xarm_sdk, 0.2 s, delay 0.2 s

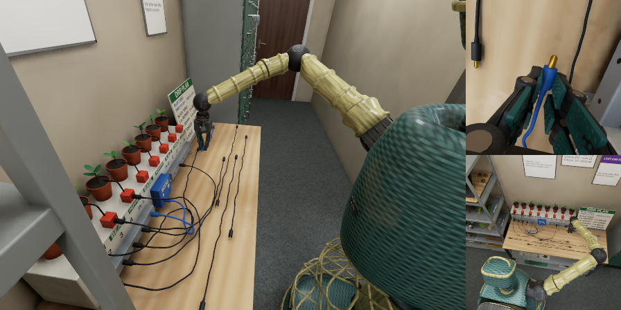R 783 -421 76, 1 0 -100, 100 1 1, 14. Base. Camera 488 494 652, 13 -82 -55, -98 -17 3
arm.set_servo_cartesian([783.3, -420.5, 76.1, 179.4, -0.2, 90.4])
arm.set_gripper_position(108)
base.move(0.0, 0.0, 0.0)

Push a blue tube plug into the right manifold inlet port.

arm.set_servo_cartesian([766.0, -354.3, 102.5, 179.8, 0.0, 64.5])
arm.set_gripper_position(0)
base.move(0.2, 0.0, 0.0)
